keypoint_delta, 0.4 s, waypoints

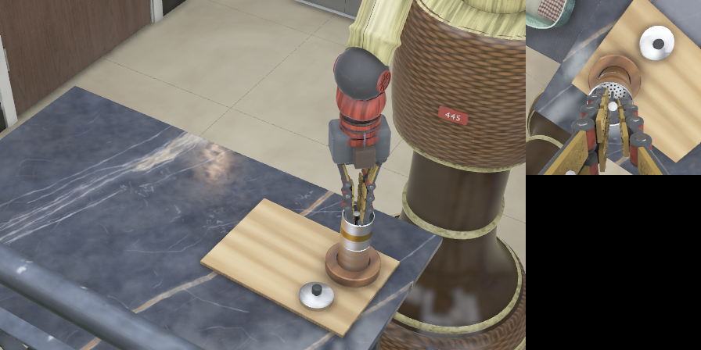R 180 1010 1093, 6 100 1, -99 6 -13, 10. Camera 1167, 1 65 76, 100 -2 0

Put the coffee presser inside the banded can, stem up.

R499500500515499501485501498
